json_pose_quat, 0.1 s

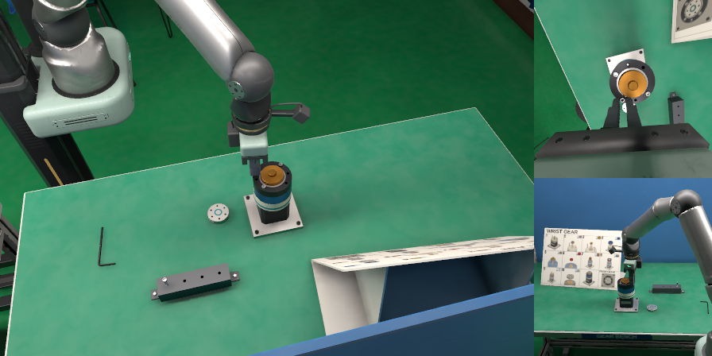R 383 -415 147, 0 0 -100, -15 -99 0, 11. Camera 291 -962 827, 13 60 -79, 97 -23 -2
{"arm": {"position": [0.383, -0.415, 0.147], "rotation": [0.002, -0.997, 0.074, 0.001], "gripper": 0.011}}

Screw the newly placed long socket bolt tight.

{"arm": {"position": [0.384, -0.412, 0.147], "rotation": [0.002, -0.974, 0.226, 0.001], "gripper": 0.001}}
